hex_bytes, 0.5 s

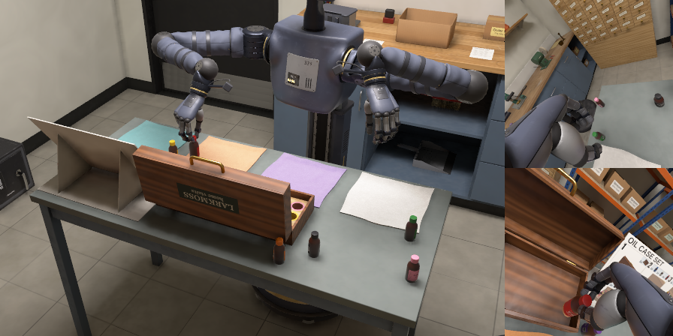R -206 890 1517, 0 100 0, -59 0 -81, 13, tips 15 31 124, 24 59 126, 6 60 125, -10 43 56, -22 42 51. L 328 762 1301, 0 100 0, -25 0 97, 36, tips 15 -22 125, 21 -73 125, 4 -73 125, -13 -73 122, -28 -74 110. Base. Camera 1885, -1 56 83, 100 1 0

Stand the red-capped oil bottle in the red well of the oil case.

D2D7968347E58046CBFF48008008008008008008008008008008008008008008008008008008008008009F1800800800800800800800800800800800800800800800800800800
